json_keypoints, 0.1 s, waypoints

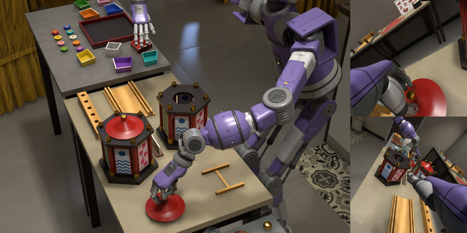R 480 -342 222, 0 1 -100, 34 94 1, 29, tips 55 104 75, 26 143 97, 4 153 102, -17 144 98. L 680 350 27, 0 0 -100, -98 -17 0, 37, tips 15 -21 124, 23 -73 125, 6 -73 125, -10 -40 67. Base. Camera 1097 1449 1270, -30 -73 -61, -92 40 -2
{"right": {"points": [480.4, -343.2, 342.2, 471.7, -365.6, 222.0, 488.4, -319.1, 222.3], "thumb": [55.4, 103.8, 74.8], "index": [26.2, 143.1, 96.5], "middle": [4.1, 153.3, 101.6], "ring": [-17.4, 144.4, 97.6]}, "left": {"points": [679.9, 349.5, 147.1, 651.9, 344.6, 27.0, 708.2, 354.6, 27.1], "thumb": [15.2, -20.8, 124.4], "index": [23.4, -72.8, 125.3], "middle": [6.0, -73.1, 125.1], "ring": [-10.0, -40.1, 66.5]}, "base": [0.0, 0.0, 0.000]}

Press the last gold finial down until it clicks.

{"right": {"points": [480.4, -343.2, 342.1, 471.8, -365.6, 221.9, 488.4, -319.1, 222.2], "thumb": [55.2, 103.9, 74.6], "middle": [3.8, 153.0, 101.5], "ring": [-17.3, 144.0, 97.8]}, "left": {"points": [680.1, 349.5, 137.5, 652.4, 344.7, 17.4, 708.2, 354.6, 17.5], "thumb": [15.0, -21.3, 124.4], "index": [23.4, -73.1, 125.3], "middle": [6.0, -71.4, 125.0], "ring": [-10.7, -40.1, 66.1]}, "base": [0.6, 0.1, 0.000]}
